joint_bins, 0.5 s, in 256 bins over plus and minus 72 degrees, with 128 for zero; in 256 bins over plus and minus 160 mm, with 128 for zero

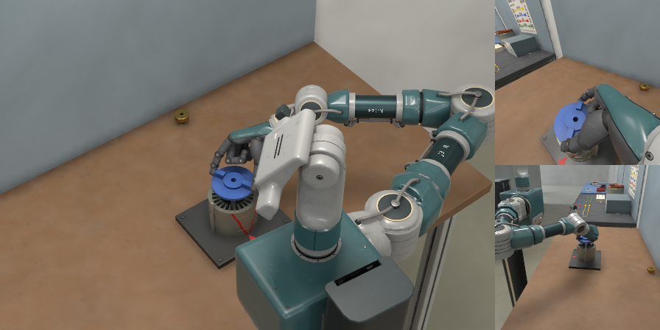R joints 91 68 -93 124 -68 37 -153, 418 -45 148, -35 57 -74, 85 53 1, 57, tips 15 -2 125, 15 94 126, 6 45 63, -10 42 56, -22 41 51. Torso joints 655. Base. Camera -609 477 1420, 60 -32 -73, -49 -87 -1

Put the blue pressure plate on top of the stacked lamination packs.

127 128 128 128 127 127 128 111 128 128 128 128 128 128 128 128 128 128 128 128 128 128 128 128 128 128 128
